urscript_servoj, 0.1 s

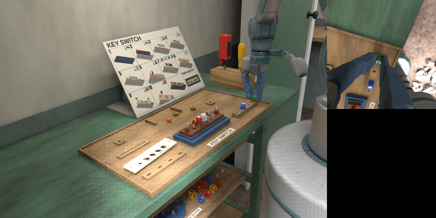R joints 23 42 106 -1 31 -135, 522 -206 41, -1 0 -100, -92 -39 1, 15. Torso joints 219. Camera -243 485 442, 85 -35 -40, -41 -91 -6
servoj([0.3948, 0.7352, 1.8575, -0.0105, 0.5488, -2.3562])
rq_move(212)
set_torso([0.219])

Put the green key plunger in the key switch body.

servoj([0.3959, 0.7184, 1.8586, -0.0092, 0.5658, -2.3584])
rq_move(232)
